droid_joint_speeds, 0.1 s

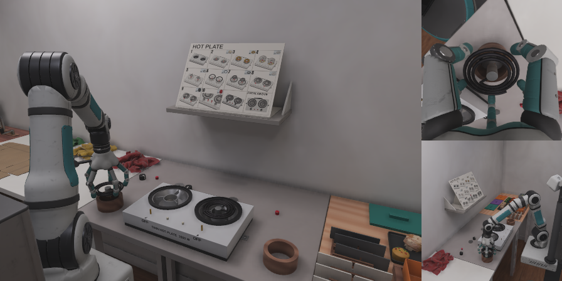R joints -35 12 114 -1 54 36, 447 250 86, 0 0 -100, 100 0 0, 114, tips 0 -65 147, 61 -20 147, 39 52 146, -38 52 146, -60 -20 147. Torso joints 594. Base. Camera -232 -540 609, 84 43 -33, 45 -89 -1

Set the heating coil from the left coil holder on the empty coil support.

[0.18, -0.22, -0.07, 0.01, 0.29, -0.19, 0.38, 0.000, 0.000, 0.000, 0.000, 0.000, 0.000, 0.000, 0.000, 0.000, 0.000, 0.000, 0.000, 0.000, 0.000, 0.000, 0.000, 0.000, 0.000, 0.00]
